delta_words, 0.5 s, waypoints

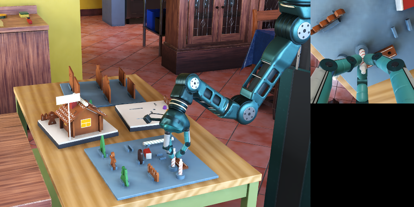R 77 713 1378, 0 100 0, 58 0 81, 6, tips 0 -10 152, 10 6 152, -11 7 152. Base. Camera 783, 1 36 93, 100 -2 0

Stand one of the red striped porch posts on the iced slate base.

R left 12 up 21 away 89 cw 1 close 6t500511494i486492492m514493492 B500500500
